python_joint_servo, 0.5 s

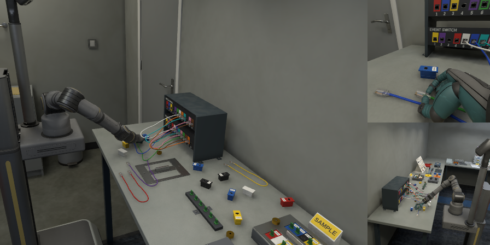R joints 84 68 52 117 33 13 -69, 455 -54 -1, 5 68 -73, 100 -7 0, 2, tips 16 27 90, 15 47 92, 6 37 56. Torso joints 586. Base. Camera -11 -1476 706, 44 82 -36, 89 -45 5
arm.servo_j([1.458, 1.187, 0.909, 2.044, 0.575, 0.227, -1.205])
arm.gripper.move(0.002)
arm.move_thumb(0.016, 0.027, 0.090)
arm.move_index(0.015, 0.047, 0.092)
arm.move_middle(0.006, 0.037, 0.056)
torso.move(0.586)
base.move(0.000, 0.000, 0.000)

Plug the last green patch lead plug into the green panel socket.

arm.servo_j([1.521, 1.020, 1.007, 2.126, 0.636, 0.253, -1.108])
arm.gripper.move(0.000)
arm.move_thumb(0.016, 0.040, 0.084)
arm.move_index(0.018, 0.034, 0.084)
arm.move_middle(0.006, 0.038, 0.052)
